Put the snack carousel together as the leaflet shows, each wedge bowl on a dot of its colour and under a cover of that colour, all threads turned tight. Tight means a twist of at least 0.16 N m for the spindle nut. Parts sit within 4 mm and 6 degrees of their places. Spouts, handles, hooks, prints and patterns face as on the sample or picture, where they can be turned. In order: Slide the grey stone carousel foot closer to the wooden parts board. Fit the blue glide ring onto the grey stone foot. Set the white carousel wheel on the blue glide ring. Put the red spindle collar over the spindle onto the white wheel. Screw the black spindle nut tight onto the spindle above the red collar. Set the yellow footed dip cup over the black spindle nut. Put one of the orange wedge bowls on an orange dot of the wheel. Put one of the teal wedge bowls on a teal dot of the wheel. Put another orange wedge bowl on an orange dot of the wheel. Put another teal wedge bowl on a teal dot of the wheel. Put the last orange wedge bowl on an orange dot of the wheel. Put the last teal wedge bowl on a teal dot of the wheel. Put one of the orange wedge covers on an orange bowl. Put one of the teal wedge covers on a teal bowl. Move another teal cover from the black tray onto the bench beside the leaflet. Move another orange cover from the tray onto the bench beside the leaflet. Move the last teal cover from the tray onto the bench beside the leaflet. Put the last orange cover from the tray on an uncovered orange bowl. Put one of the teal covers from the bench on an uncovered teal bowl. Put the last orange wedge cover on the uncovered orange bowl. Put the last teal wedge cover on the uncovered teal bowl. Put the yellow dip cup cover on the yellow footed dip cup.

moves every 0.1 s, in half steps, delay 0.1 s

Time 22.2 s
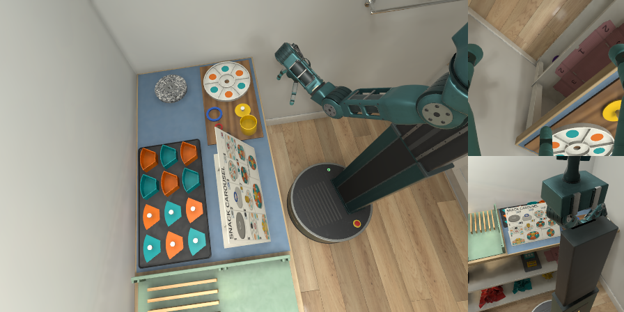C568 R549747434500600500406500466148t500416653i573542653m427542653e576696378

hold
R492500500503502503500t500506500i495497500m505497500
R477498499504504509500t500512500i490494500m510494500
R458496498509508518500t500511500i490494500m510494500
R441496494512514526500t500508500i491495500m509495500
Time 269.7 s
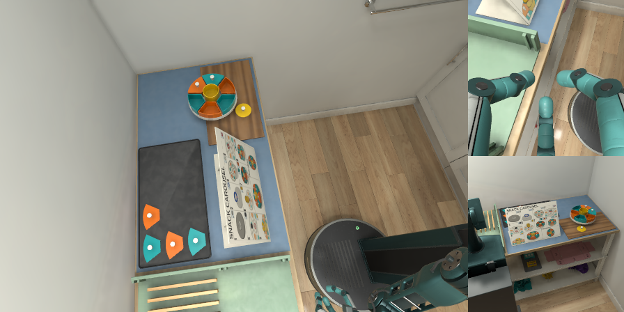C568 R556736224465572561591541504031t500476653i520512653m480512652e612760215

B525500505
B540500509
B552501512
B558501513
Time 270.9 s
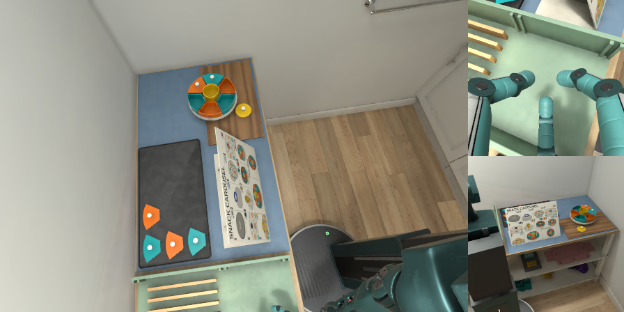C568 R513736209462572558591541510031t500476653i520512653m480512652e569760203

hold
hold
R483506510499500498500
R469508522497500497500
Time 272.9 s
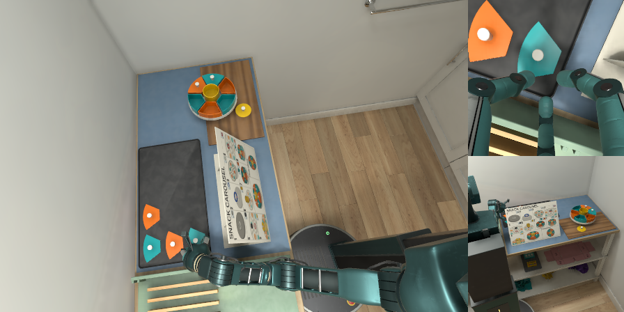C568 R448755262486594531599515501031t500476653i520512653m480512652e529741238

R470550518
R485532510
R495516503
R500506500500500500500
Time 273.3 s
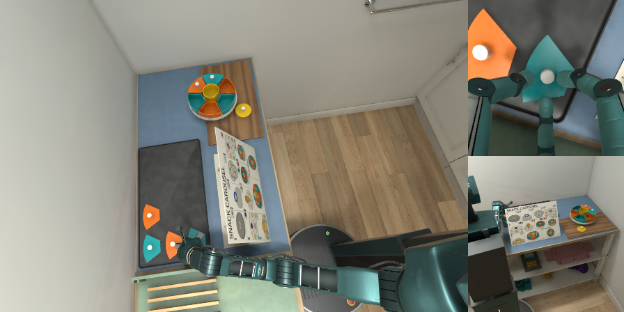C568 R442764265487594530599513501031t500476653i520512653m480512652e527739241

hold
hold
R499508502
R500516506
R500524508
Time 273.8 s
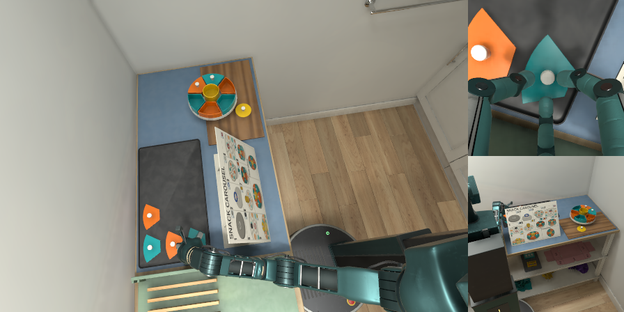C568 R442765265487595530599513501031t500476653i520512653m480512652e527739241

R498524508t500503500i497498500m502499500
R498522506t500505500i495497500m504498500
R499516504t500505500i495497500
R499508502t500505500i495497499m504498500
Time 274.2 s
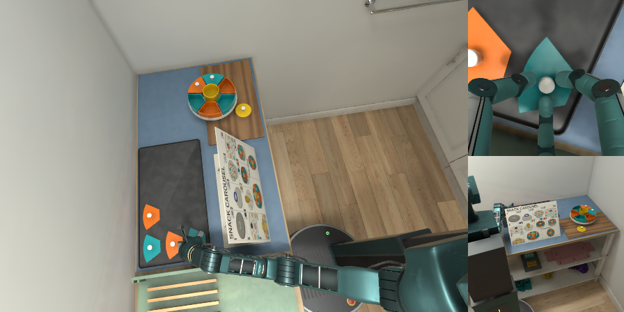C568 R442769267487595530599513501026t500479653i518510653m481511652e528740242

Rt500505500i495497499m504498500
Rt500505500i499500500m504498501
Rt500500499m502499500
R500502500t500504498i495497498m504498498
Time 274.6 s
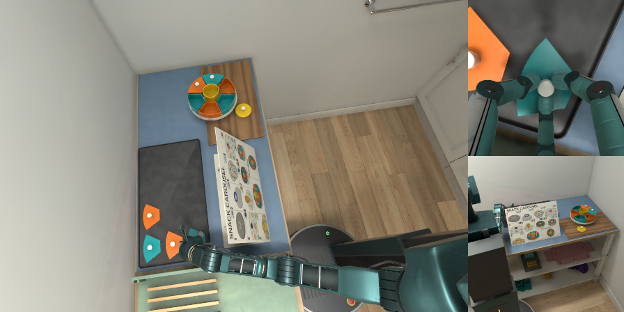C568 R442770267487595530599513501017t500484653i515509653m485509653e528740242

Rt500507496i490494495m507496495
Rt500507497
hold
R500496500i492495496
R502482499
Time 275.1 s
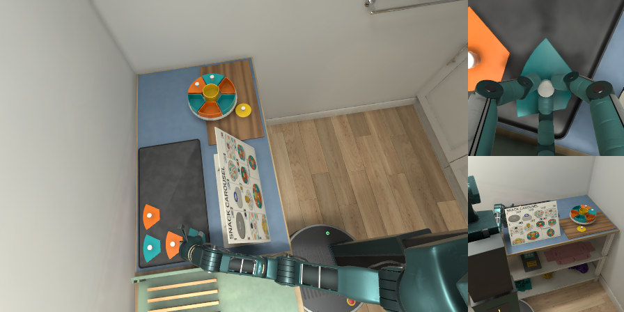C568 R442771267487595530599513501015t500484652i513508652m486508652e528740242

R505462497502502501500
R517434492509506498500
R533412486514510496500
R551406473516514494500
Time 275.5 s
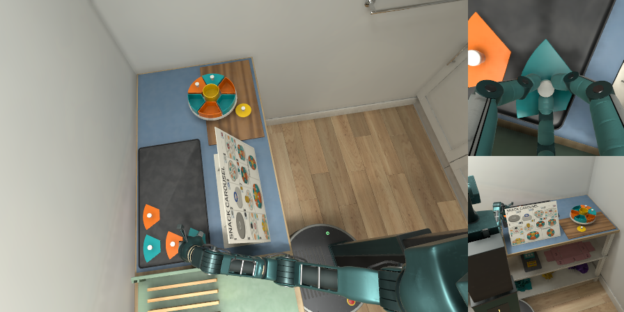C568 R443763267488594533599513500015t500484652i513508652m486508651e527739241

R567414463520516495500t500507497i491494495m508496497
R578430451520518495500t500508496i489493494m509495496
R587444443520518495500t500509496i489493494
R589458436519518497500i489493494
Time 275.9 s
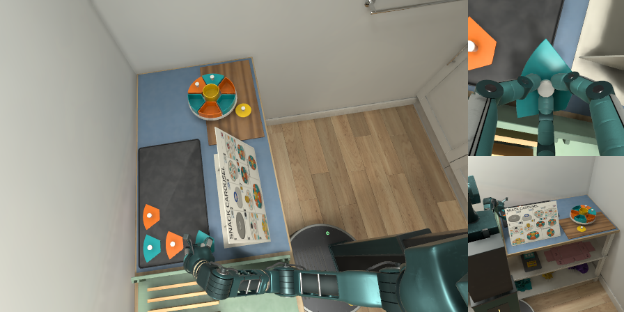C568 R456746260494589545599511491015t500484652i513508652m486508652e527739233

R592468432519518497500i489493494
R596478434520518495500i489493494
R598486439522518496500
R605492453524518496500
